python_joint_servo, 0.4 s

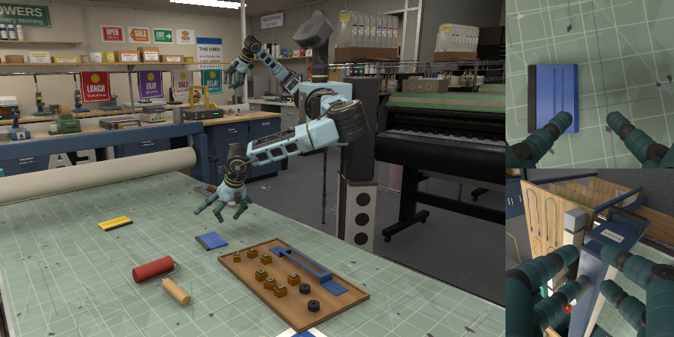R joints 148 80 -103 116 88 -107 -113, 420 -401 455, 52 -24 -82, -63 54 -56, 18, tips 19 -17 131, 19 17 131, -19 17 131, -19 -17 131. L joints 89 96 -108 109 108 -54 30, 405 382 87, 22 -41 -89, -88 -47 -1, 112, tips 19 92 115, 19 -92 115, -19 -24 131, -19 24 131. Torso joints 724. Base. Camera 318 1441 514, 0 -97 -26, -100 1 -3
right.servo_j([2.584, 1.404, -1.792, 2.026, 1.528, -1.872, -1.974])
right.gripper.move(0.018)
right.move_thumb(0.019, -0.017, 0.131)
right.move_index(0.019, 0.017, 0.131)
right.move_middle(-0.019, 0.017, 0.131)
right.move_ring(-0.019, -0.017, 0.131)
left.servo_j([1.548, 1.674, -1.894, 1.895, 1.891, -0.947, 0.526])
left.gripper.move(0.112)
left.move_thumb(0.019, 0.092, 0.115)
left.move_index(0.019, -0.092, 0.115)
left.move_middle(-0.019, -0.024, 0.131)
left.move_ring(-0.019, 0.024, 0.131)
torso.move(0.724)
base.move(0.000, 0.000, 0.000)

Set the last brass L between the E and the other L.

right.servo_j([2.582, 1.402, -1.793, 2.024, 1.527, -1.871, -1.974])
right.move_index(0.019, 0.017, 0.132)
right.move_middle(-0.019, 0.017, 0.132)
right.move_ring(-0.019, -0.016, 0.130)
left.servo_j([1.499, 1.974, -1.912, 1.967, 1.608, -0.623, 1.260])
left.move_thumb(0.019, 0.092, 0.116)
left.move_ring(-0.019, 0.024, 0.132)
